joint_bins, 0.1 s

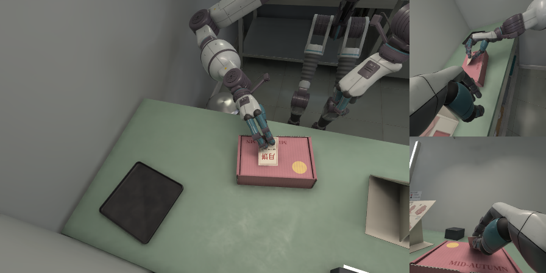R joints 61 61 -41 114 4 -12 89, 789 -202 1003, 55 63 -55, 71 -2 70, 1, tips 21 47 152, 30 65 154, 6 73 154. L joints 94 31 -51 120 66 -99 32, 621 3 1045, -12 10 -99, -74 65 16, 20, tips 21 -38 153, 30 -78 155, 6 -78 154. Torso joints 412. Base. Camera 1213 -168 1654, -49 -30 -82, -34 93 -14

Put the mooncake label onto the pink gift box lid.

127 128 128 127 128 129 128 10 128 127 128 128 128 128 128 128 128 128 128 128 128 128 128 128 43 128 128 128 128 128 128 128 128 128 128 128 128 128
